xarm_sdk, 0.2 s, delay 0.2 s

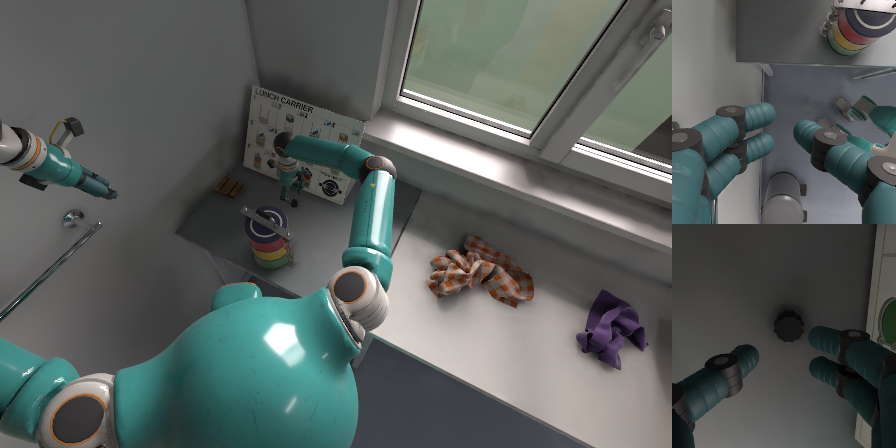R 539 -269 65, -1 0 -100, 63 -77 0, 33, tips 0 -26 145, 12 24 146, -12 25 146. L 385 138 474, 22 -23 -95, -78 -62 -3, 12, tips 0 15 145, 12 -14 147, -12 -14 147. Base. Camera -151 -88 997, 47 -24 -85, -41 -91 4
right.set_servo_cartesian([538.6, -268.8, 65.3, -179.8, 0.7, 39.3])
right.set_gripper_position(220)
right.move_thumb(0.0, -25.6, 145.4)
right.move_index(11.5, 23.8, 146.1)
right.move_middle(-11.5, 24.6, 146.5)
left.set_servo_cartesian([385.3, 138.4, 473.5, -178.1, -18.5, -52.3])
left.set_gripper_position(81)
left.move_thumb(0.0, 15.1, 145.2)
left.move_index(11.5, -14.0, 146.6)
left.move_middle(-11.5, -14.1, 146.8)
base.move(0.0, 0.0, 0.0)

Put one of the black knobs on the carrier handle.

right.set_servo_cartesian([541.2, -270.3, 37.1, -180.0, 0.5, 39.3])
right.set_gripper_position(242)
right.move_thumb(0.0, -26.6, 145.4)
right.move_index(11.5, 25.8, 146.1)
right.move_middle(-11.5, 26.1, 146.5)
left.set_servo_cartesian([385.1, 138.4, 473.6, -178.1, -18.5, -52.3])
left.set_gripper_position(80)
left.move_thumb(0.0, 14.6, 145.3)
left.move_index(11.5, -14.4, 146.7)
left.move_middle(-11.5, -13.8, 147.0)
base.move(0.1, 0.1, 0.0)
